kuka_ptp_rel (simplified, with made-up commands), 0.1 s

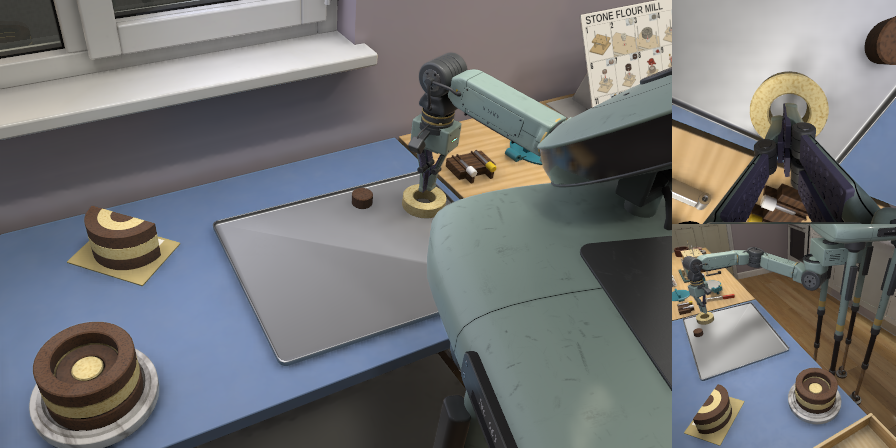R joints 42 99 -85 77 -82 97 -97, 824 -33 69, 0 0 -100, 73 68 0, 0. Torso joints 568. Base. Camera -283 361 872, 77 -14 -62, -16 -99 2

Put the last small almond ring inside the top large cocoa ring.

PTP_REL {A1 0.04, A2 -0.19, A3 -0.14, A4 0.11, A5 -0.14, A6 -0.19, A7 0.03}
GRIP(0.3)
